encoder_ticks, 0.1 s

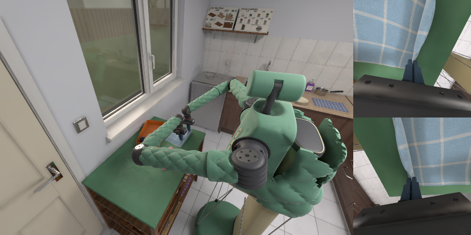R joints 78 70 -105 120 82 -76 -36, 550 -386 853, -20 2 -98, 98 -5 -20, 2. L joints 73 6 -98 97 83 -83 -1, 563 -232 855, -20 1 -98, -98 5 20, 2. Torso joints 752. Base. Camera 178 721 1824, 34 -74 -58, -90 -43 2
2938,2846,850,3415,2985,1184,1637,2,2880,2120,935,3151,2995,1106,2033,2,752,0,0,2048

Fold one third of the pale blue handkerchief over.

2932,2790,854,3317,3079,1137,1578,3,2859,2108,953,3053,3080,1086,1939,3,752,0,0,2048
